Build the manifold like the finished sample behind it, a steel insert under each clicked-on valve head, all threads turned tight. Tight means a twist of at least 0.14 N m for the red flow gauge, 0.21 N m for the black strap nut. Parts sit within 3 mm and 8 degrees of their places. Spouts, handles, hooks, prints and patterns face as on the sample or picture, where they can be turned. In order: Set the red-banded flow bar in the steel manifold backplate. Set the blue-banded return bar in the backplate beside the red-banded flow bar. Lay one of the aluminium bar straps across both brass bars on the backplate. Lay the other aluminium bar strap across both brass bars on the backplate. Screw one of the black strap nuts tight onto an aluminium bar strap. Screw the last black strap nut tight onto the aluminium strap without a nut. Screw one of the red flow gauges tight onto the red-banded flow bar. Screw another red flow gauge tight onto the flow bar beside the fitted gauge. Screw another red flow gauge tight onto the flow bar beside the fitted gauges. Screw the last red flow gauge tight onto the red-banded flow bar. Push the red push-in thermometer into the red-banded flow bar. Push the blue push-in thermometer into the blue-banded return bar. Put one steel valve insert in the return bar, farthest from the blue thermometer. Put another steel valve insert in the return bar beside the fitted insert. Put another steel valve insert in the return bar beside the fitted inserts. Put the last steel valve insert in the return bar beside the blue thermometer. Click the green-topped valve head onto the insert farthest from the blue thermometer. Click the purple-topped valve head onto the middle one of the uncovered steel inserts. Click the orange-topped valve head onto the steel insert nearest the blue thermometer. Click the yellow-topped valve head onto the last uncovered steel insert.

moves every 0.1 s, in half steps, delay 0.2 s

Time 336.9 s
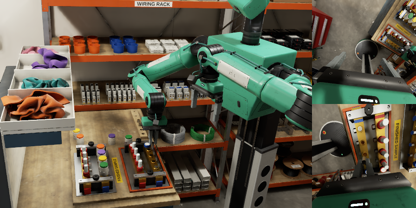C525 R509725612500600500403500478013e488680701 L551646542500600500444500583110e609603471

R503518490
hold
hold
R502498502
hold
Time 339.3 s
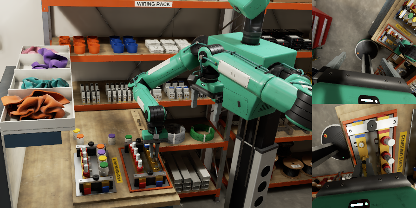C525 R511735602503600501403503478013e490686692 L551646542500600500444500583110e609603471

R502518502
R502522500
R502524500
R502526500
R502526500
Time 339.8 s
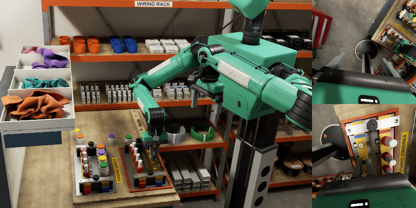C525 R511739602503600501403503478013e490687692 L551646542500600500444500583110e609603471

R502524500
R502522502
R502524502
hold
hold
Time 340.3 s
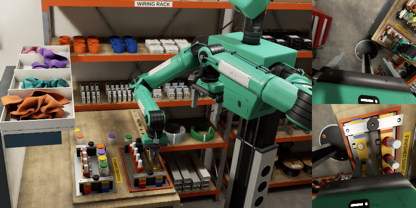C525 R511741602502600500403502478013e491688693 L552646542500600500444500583110e609603471

hold
R502508500
R502502500502500498511
R502500500
hold
hold
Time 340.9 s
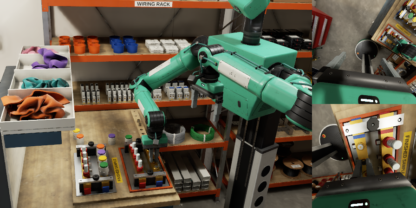C525 R510742602503600501403503478015e491688692 L551646542500600500444500583110e609604471

R502494502
R501478504
R500460510498500500507
R495452534
R490456563
